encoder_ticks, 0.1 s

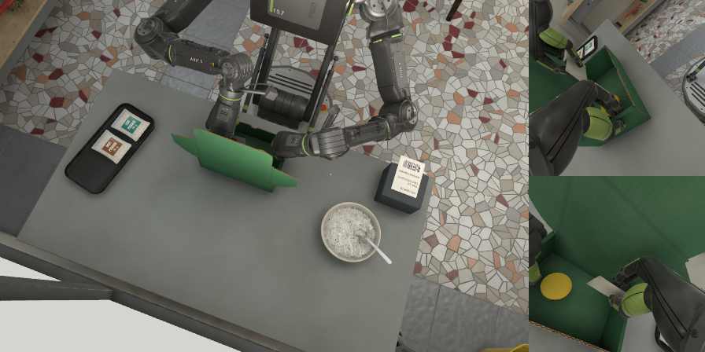R joints 77 24 -68 108 46 -101 72, 502 -51 129, 0 0 -100, 100 -3 0, 5, tips 14 39 123, 23 59 125, 6 59 124, -10 43 56, -22 41 51. L joints 55 34 -42 97 88 -90 -41, 461 111 78, 0 -1 -100, 1 100 -1, 4, tips 15 -37 124, 24 -56 126, 6 -56 125, -10 -43 56, -22 -42 51. Torso joints 331. Base. Camera 893 154 1134, -30 -7 -95, -34 94 4
2925,2325,1277,3282,2575,900,2867,5,14,39,123,23,59,125,6,59,124,-10,43,56,-22,41,51,2678,2436,1575,3151,3051,1029,1586,4,15,-37,124,24,-56,126,6,-56,125,-10,-43,56,-22,-42,51,331,0,0,2048

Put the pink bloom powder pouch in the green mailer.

2925,2326,1278,3280,2575,902,2865,0,15,55,117,22,49,121,6,49,119,-10,43,56,-22,41,51,2679,2436,1575,3151,3050,1029,1586,0,17,-60,114,21,-44,121,5,-46,119,-10,-43,56,-22,-42,51,331,0,0,2048
